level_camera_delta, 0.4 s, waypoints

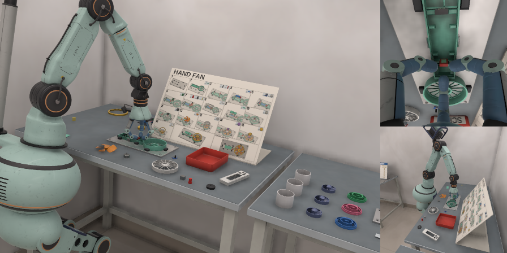R -160 621 1705, 4 100 -3, 88 -3 47, 22, tips 0 -19 132, 17 9 133, -16 9 132. Base. Camera 646, 3 30 95, 100 -9 0

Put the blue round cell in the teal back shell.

R500477500500500500501t500500500i500500500m500500500 B500500500
